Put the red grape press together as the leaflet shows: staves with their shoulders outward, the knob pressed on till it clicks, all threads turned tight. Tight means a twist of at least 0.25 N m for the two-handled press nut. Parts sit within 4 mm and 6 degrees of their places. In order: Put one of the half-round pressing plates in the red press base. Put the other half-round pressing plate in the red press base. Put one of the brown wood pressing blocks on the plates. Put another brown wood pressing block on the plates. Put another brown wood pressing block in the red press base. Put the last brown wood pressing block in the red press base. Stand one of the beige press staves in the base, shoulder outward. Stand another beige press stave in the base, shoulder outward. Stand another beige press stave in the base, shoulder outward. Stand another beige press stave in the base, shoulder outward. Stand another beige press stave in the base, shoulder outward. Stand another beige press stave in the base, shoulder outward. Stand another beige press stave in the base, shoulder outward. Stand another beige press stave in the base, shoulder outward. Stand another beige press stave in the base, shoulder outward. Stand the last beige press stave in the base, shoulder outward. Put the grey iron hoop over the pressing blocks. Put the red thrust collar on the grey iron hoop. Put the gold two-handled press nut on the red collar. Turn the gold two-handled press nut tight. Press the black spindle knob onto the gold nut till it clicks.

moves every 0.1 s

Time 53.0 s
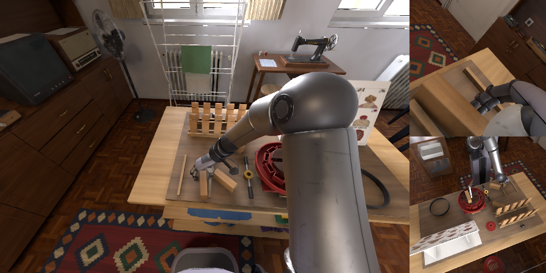C548 R501637319501599486400500493038t512514605i520565605m505565605r492534555e537532292 E499548

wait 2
Rt500506500i500495500m500495500
hold
Rt500506500i500495500m500495500
Rt500505500i500495500m500495500
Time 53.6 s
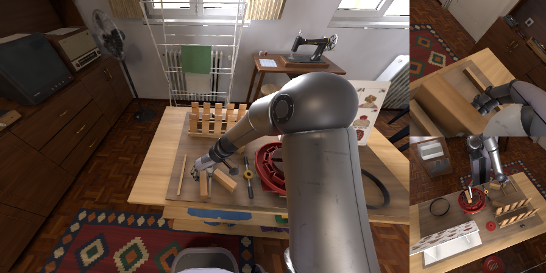C548 R501637318501599486400500493028t512519605i520560605m505560605r492534555e537532292 E499548

Rt500504500i500495500m500495500
Rt500499500i500499500m500497500
Rt501507498i499497499m500497498
Rt502515496i499494498m500495497r500500498
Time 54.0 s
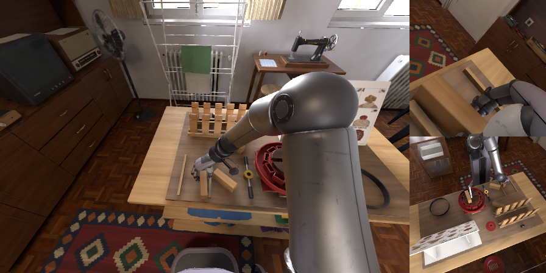C548 R501637318501599486400500493025t512520604i520558605m505557605r492534555e537532292 E499548

Rt502520494i499491498m500492497
Rr500500497
R500495499i499491497m500491497
R500488499i499490497r500500498
